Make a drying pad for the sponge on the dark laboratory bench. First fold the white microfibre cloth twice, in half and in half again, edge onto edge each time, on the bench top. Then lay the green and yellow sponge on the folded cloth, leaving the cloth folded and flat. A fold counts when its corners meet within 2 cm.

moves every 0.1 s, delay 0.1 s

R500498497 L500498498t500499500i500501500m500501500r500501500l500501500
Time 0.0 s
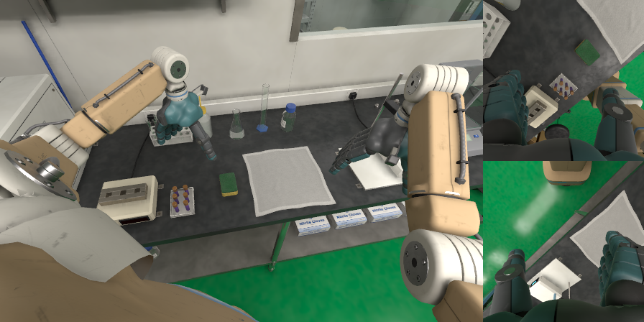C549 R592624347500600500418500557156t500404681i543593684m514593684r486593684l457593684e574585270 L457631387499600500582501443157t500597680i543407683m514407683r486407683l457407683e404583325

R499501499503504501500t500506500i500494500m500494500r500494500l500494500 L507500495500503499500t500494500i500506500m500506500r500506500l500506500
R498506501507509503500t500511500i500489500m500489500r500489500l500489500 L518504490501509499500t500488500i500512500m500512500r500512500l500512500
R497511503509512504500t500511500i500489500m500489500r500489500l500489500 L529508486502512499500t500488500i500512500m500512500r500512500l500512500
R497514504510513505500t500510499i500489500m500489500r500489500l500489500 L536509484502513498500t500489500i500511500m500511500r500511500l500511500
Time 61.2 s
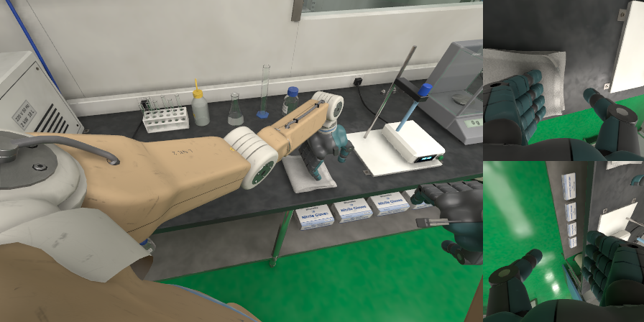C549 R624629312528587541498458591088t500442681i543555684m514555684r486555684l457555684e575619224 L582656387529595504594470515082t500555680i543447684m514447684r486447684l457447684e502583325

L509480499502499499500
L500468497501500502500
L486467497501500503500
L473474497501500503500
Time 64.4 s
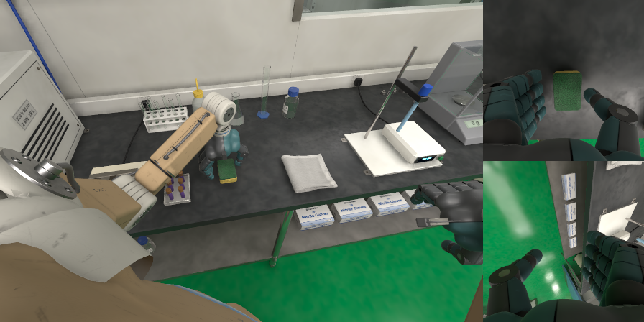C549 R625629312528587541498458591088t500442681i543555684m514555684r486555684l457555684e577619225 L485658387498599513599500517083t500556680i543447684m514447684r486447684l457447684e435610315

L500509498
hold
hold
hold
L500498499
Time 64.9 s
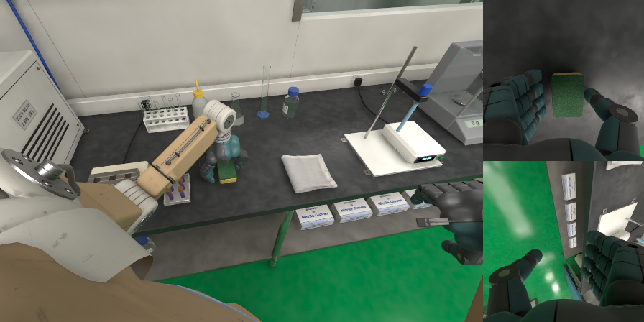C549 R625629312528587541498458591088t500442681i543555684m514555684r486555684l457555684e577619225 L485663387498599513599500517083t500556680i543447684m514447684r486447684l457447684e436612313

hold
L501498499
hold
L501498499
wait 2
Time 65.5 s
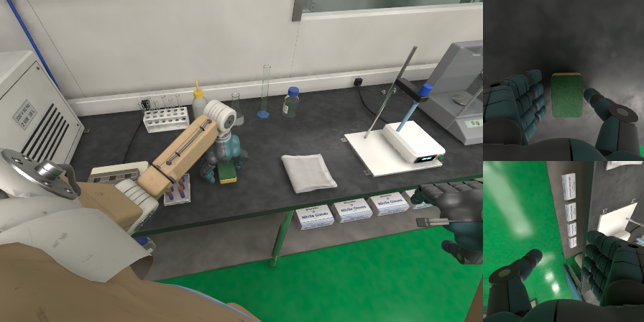C549 R625629312528587541498458591088t500442681i543555684m514555684r486555684l457555684e577619225 L485663387498599513599500517083t500556680i543447684m514447684r486447684l457447684e436612313

Lt500498500i500502500m500502500r500502500l500502500
Lt500492500i500508500m500508500r500508500l500508500
Lt500488500i500512500m500512500r500512500l500512500
Lt500488500i500512500m500512500r500512500l500512500
Lt500488500i500512500m500512500r500512500l500512500
Lt500498500i500501500m500501500r500501500l500501500
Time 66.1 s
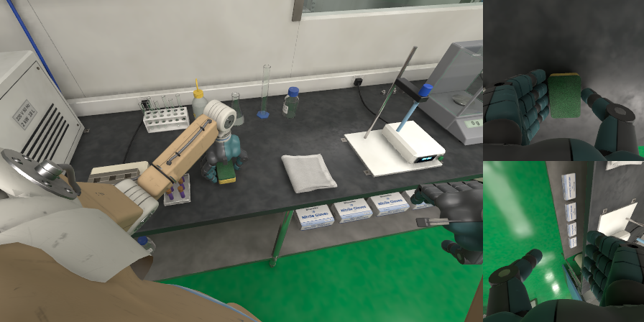C549 R625629312528587541498458591088t500442681i543555684m514555684r486555684l457555684e576619225 L485663387498599513599500517065t500548680i543457684m514457684r486457684l457457684e436612313

Lt500490498i500504499m500504499r500504499l500504499
Lt500482496i500507498m500507498r500507498l500507498
Lt500477495i500511498m500511498r500511498l500511498
hold
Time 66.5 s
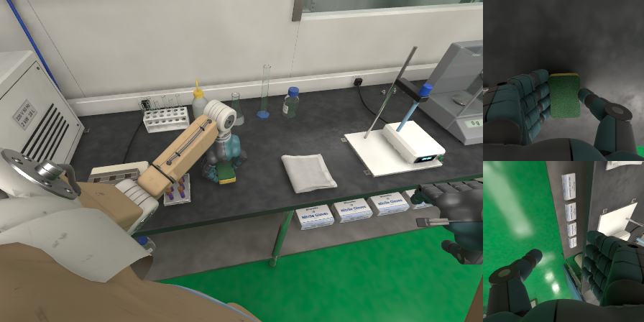C549 R625629312528587541498458591088t500442681i543555684m514555684r486555684l457555684e576619225 L485663387498599513599500517053t500541680i543462683m514462683r486462683l457462683e436612313

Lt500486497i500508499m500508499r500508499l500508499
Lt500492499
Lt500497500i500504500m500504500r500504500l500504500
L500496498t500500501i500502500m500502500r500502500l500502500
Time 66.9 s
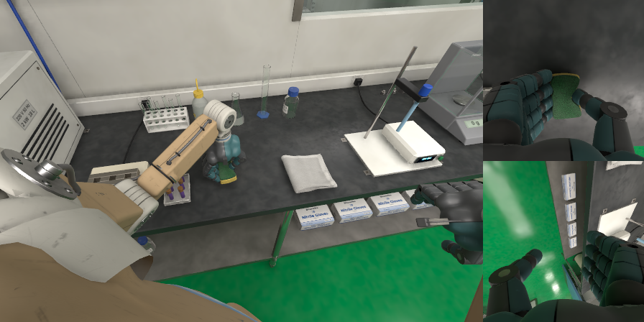C549 R625629312528587541498458591088t500442681i543555684m514555684r486555684l457555684e576619225 L485663387498599513599500517036t500530678i543468682m514468682r486468682l457469682e436612313

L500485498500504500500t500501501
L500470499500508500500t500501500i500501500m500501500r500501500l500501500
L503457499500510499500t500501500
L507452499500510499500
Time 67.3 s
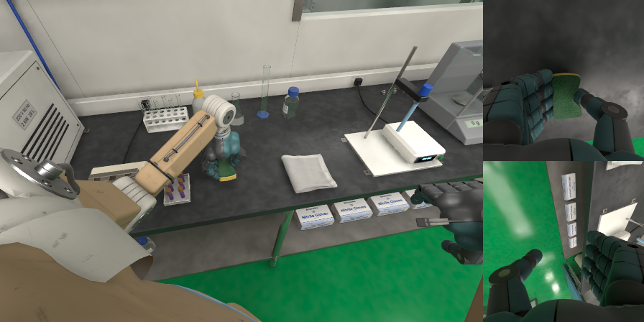C549 R625629312528587541498458591088t500442681i543555684m514555684r486555684l457555684e576619225 L485656387499599513599500511041t500535680i543468683m514468683r486468683l457468683e434610315

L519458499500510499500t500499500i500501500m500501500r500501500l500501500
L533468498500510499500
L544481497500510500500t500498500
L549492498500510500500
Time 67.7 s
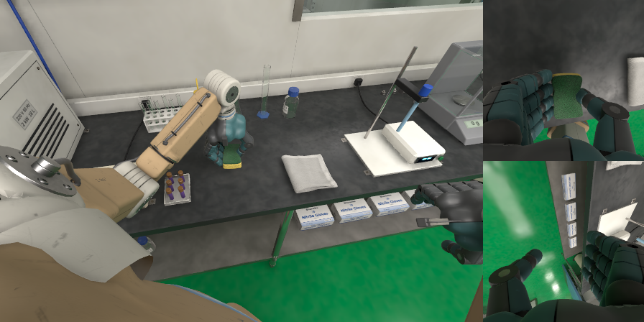C549 R625629312528587541498458591088t500442681i543555684m514555684r486555684l457555684e577619225 L493639387503599514600498496044t500538680i543468683m514468683r486468683l457468683e438606322

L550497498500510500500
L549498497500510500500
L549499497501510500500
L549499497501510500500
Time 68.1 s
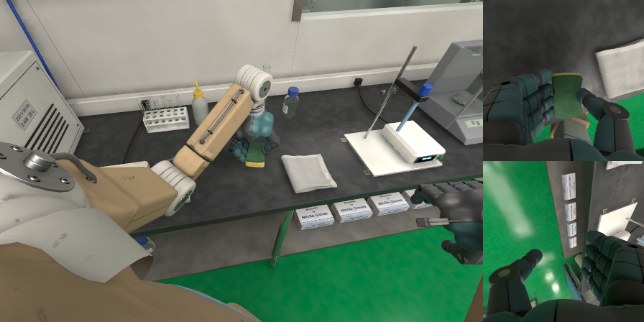C549 R625629312528587541498458591088t500442681i543555684m514555684r486555684l457555684e576619225 L514638386504599512598499480045t500538680i543468683m514468683r486468683l457468683e459607323

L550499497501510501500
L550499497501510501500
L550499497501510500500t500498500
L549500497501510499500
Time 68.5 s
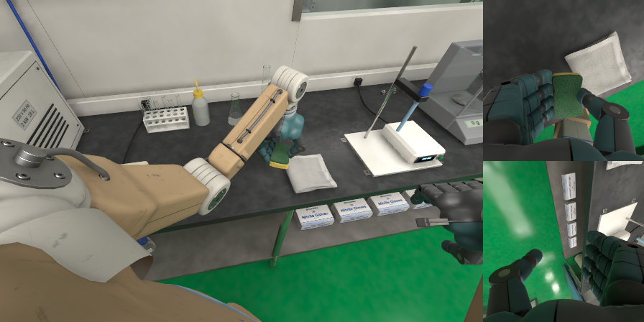C549 R624629312528587541498458591088t500442681i543555684m514555684r486555684l457555684e576619225 L537638386504599512594500465045t500538680i543468683m514468683r486468683l457468683e479603321

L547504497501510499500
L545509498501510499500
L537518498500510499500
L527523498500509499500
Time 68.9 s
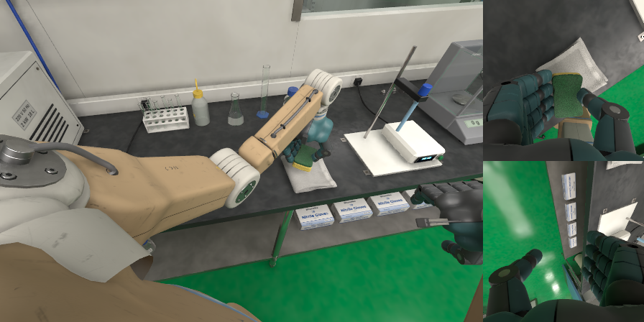C549 R624629312528587541498458591088t500442681i543555684m514555684r486555684l457555684e575619225 L558641385505599511587501450046t500539681i543468683m514468683r486468683l457468683e495594321

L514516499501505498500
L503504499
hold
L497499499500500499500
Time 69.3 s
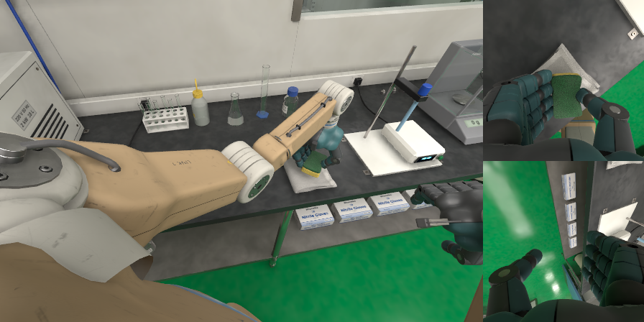C549 R624629312528587541498458591088t500442681i543555684m514555684r486555684l457555684e575619224 L566648384507599511582501443046t500539681i543468683m514468683r486468683l457468683e499590321

hold
hold
L496503500
L494509500
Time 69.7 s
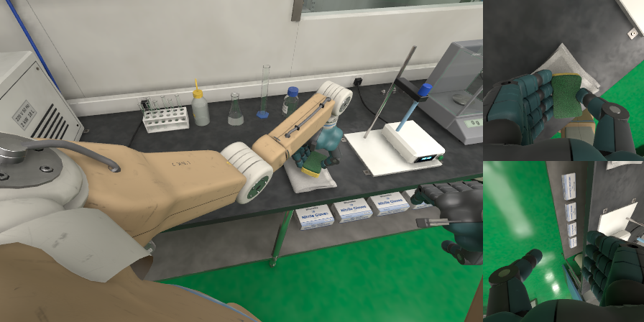C549 R624629312528587541498458591088t500442681i543555684m514555684r486555684l457555684e575619224 L566648384508599511582500443046t500539681i543468683m514468683r486468683l457468683e499591321

L492513500
L493514500
L495513499
L497508498
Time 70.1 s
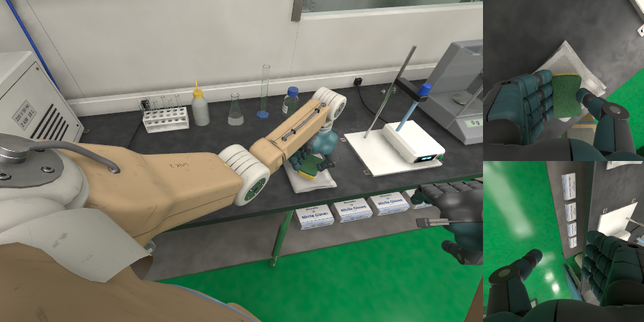C549 R624629312528587541498458591088t500442681i543555684m514555684r486555684l457555684e575619224 L564654385508599511582500443046t500539681i543468683m514468683r486468683l457468683e498592320

L498503498
hold
L499498499
hold
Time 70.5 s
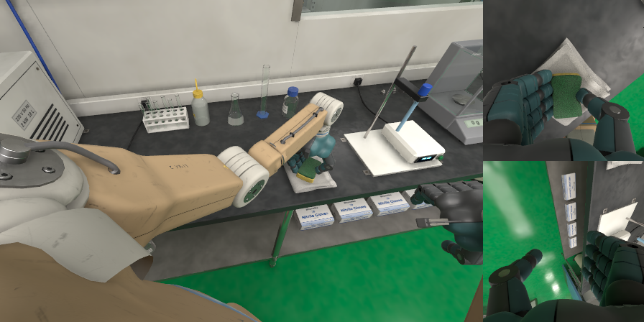C549 R624629312528587541498458591088t500442681i543555684m514555684r486555684l457555684e575619224 L564657385508599511582500443046t500539681i543468683m514468683r486468683l457468683e497593320

hold
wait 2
L498498498
L497498498
hold
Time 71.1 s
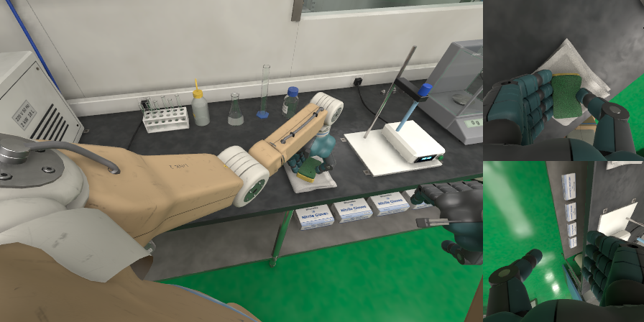C549 R624629312528587541498458591088t500442681i543555684m514555684r486555684l457555684e575619224 L564657385508599511582500443046t500539681i543468683m514468683r486468683l457468683e497593320

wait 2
Lt500499499i500498500m500498500r500498500l500498500
Lt500509500i500488501m500488501r500488501l500488501
L498497499t500520500i500477501m500477501r500477501l500477501
Lt500522499i500477500m500477500r500477500l500477500
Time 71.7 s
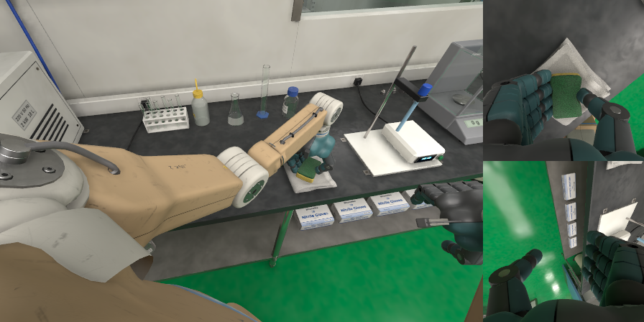C549 R624629312528587541498458591088t500442681i543555684m514555684r486555684l457555684e575619224 L563657385508599511582500443051t500541681i543465684m514465684r486465684l457465684e497593320

Lt500520499i500481499m500480499r500480499l500481499
Lt500512499i500490499m500490499r500490499l500490499
hold
hold
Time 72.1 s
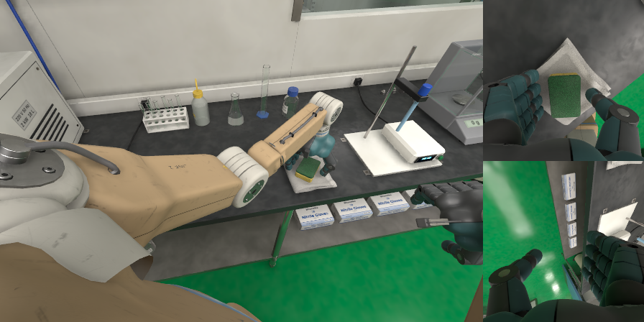C549 R624629312528587541498458591088t500442681i543555684m514555684r486555684l457555684e575619224 L563657385508599511582500443094t500561680i543441684m514441684r486441684l457441684e497593320

L499498498
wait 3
L498497499
hold
L499489499
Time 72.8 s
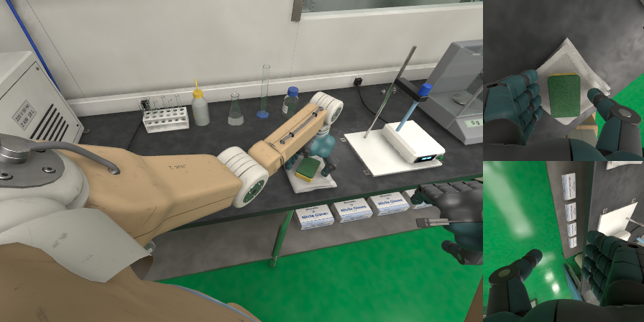C549 R624629312528587541498458591088t500442681i543555684m514555684r486555684l457555684e575619224 L563656385508599511582500443098t500563680i543440683m514440683r486440683l457440683e497593320

L499476498501500499500
L495463499
L488458499501500499500
L477462499501500498500
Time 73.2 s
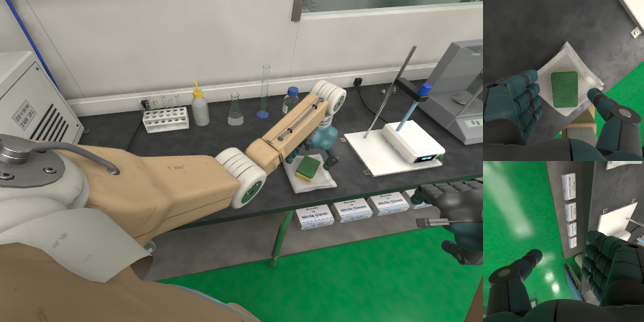C549 R624629312528587541498458591088t500442681i543555684m514555684r486555684l457555684e575619224 L562645385509599512582500443098t500563680i543440683m514440683r486440683l457440683e496594320

L463473498
L455482498500501499500
L451486499500501499500
L450488499500500499500
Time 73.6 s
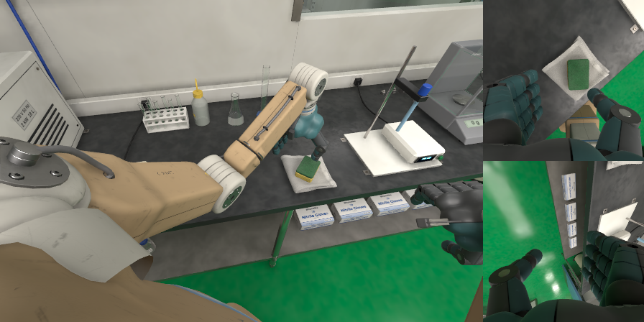C549 R624629312528587541498458591088t500442681i543555684m514555684r486555684l457555684e576619224 L547634385512598514582498442098t500563680i543440683m514440683r486440683l457440683e485600321

L451489499
L453489499500500499500
L457490498
L468492498
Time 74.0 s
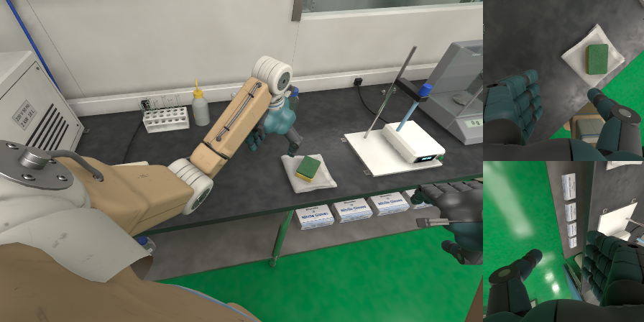C549 R624629312528587541498458591088t500442681i543555684m514555684r486555684l457555684e576619224 L526629385514598515582497443098t500563680i543440683m514440683r486440683l457440683e467605323

L486496499
hold
L501498499500500500500
hold
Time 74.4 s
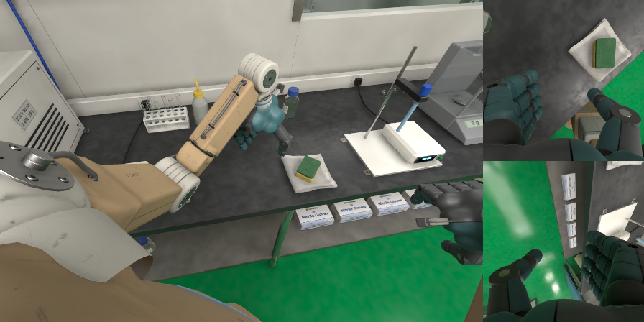C549 R625629312528587541498458591088t500442681i543555684m514555684r486555684l457555684e576619225 L521629385514598514582497443098t500563680i543440683m514440683r486440683l457440683e460605324

hold
hold
hold
hold
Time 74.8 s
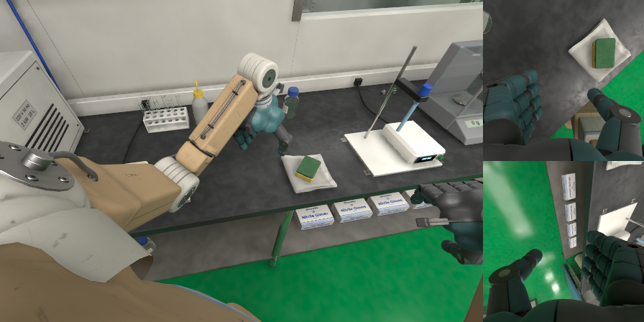C549 R625629312528587541498458591088t500442681i543555684m514555684r486555684l457555684e576619225 L521628385515598515582496443098t500563680i543440683m514440683r486440683l457440683e459605324

hold
hold
hold
hold
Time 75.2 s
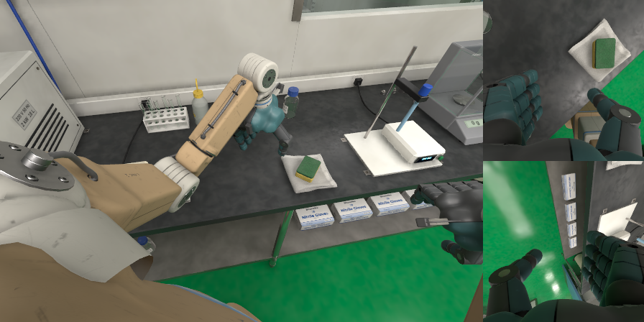C549 R624629312528587541498458591088t500442681i543555684m514555684r486555684l457555684e576619225 L521628385514598515582496443098t500563680i543440683m514440683r486440683l457440683e459605324

hold
hold
hold
hold
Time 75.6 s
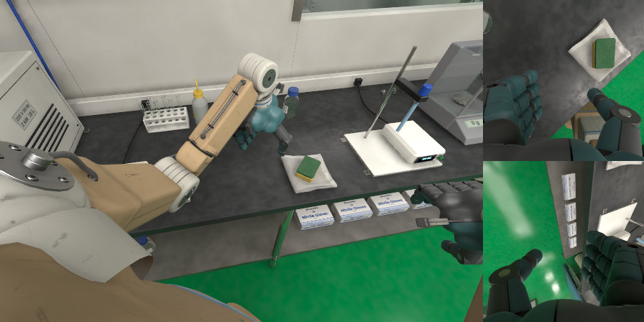C549 R624629312528587541498458591088t500442681i543555684m514555684r486555684l457555684e576619225 L521628385514598515582496443098t500563680i543440683m514440683r486440683l457440683e459605324

done
